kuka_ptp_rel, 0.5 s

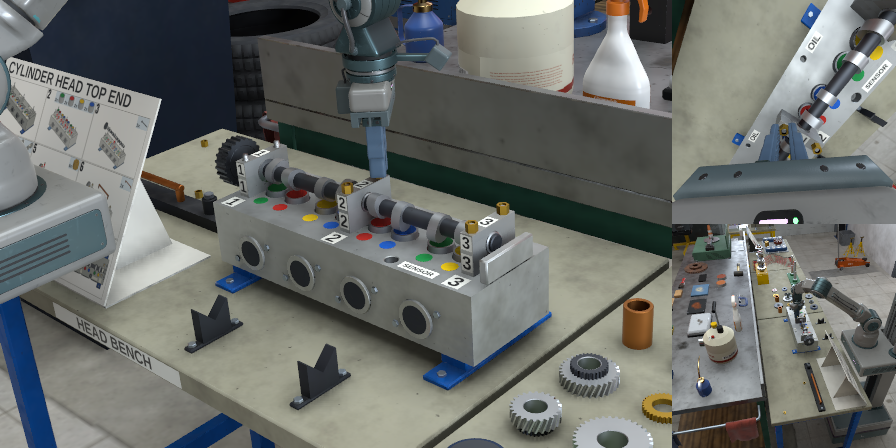R joints 5 50 -56 101 50 58 150, 436 -360 187, 0 0 -100, -79 -62 -1, 12. Torso joints 602. Base. Camera -470 -1262 712, 61 67 -43, 71 -70 -9

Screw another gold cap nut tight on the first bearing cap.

PTP_REL {A1 -0.62, A2 -1.03, A3 -0.39, A4 0.26, A5 -1.00, A6 0.34, A7 -0.68}
GRIP(26.2)
